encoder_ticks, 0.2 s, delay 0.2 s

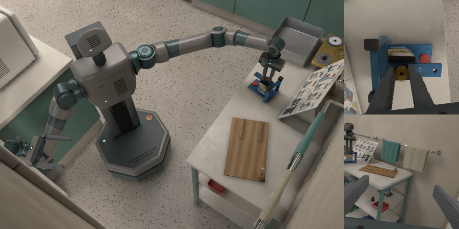R joints 13 39 54 134 -62 88 -12, 392 -350 297, 56 82 -8, 83 -56 3, 128. L joints 82 80 -62 62 -101 107 -88, 469 798 133, 0 0 -100, -93 -38 0, 26. Torso joints 583. Base. Camera 1214 -120 1551, -49 20 -85, 49 87 -8
2192,2493,2662,3573,1346,3051,1906,128,2985,2960,1340,2756,899,3265,1049,26,583,0,0,2048

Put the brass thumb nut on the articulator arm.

2190,2494,2661,3573,1346,3049,1906,128,3016,2962,1295,2754,912,3255,384,0,583,0,0,2048
